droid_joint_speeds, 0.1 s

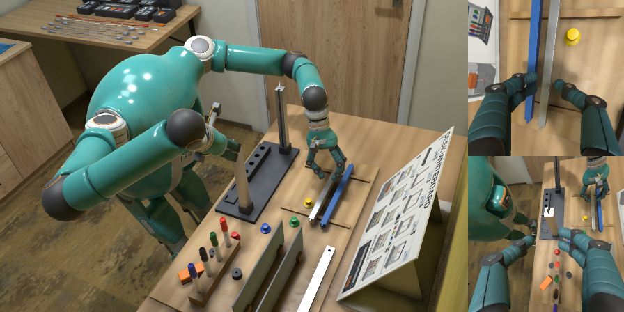R joints 106 87 -55 97 145 -94 45, 410 -203 331, -20 61 -77, 98 13 -16, 37, tips 0 -28 145, 12 27 147, -12 27 147. L joints 86 46 -52 94 -109 82 -117, 580 66 65, 26 -24 -93, -97 -6 -25, 26, tips 0 21 145, 12 -21 146, -12 -22 146. Torso joints 432. Base. Camera 901 -824 980, -45 61 -65, 86 48 -14

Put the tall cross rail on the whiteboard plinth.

[0.00, 0.00, 0.00, 0.00, 0.00, 0.00, 0.00, 0.70, 0.000, 0.000, 0.000, 0.000, 0.000, 0.000, 0.000, 0.000, 0.000, -0.06, -0.07, -0.07, -0.06, -0.09, -0.11, 0.00, 0.88, 0.000, 0.000, 0.000, 0.000, 0.000, 0.000, 0.000, 0.000, 0.000, 0.000, 0.000, 0.000, 0.00]
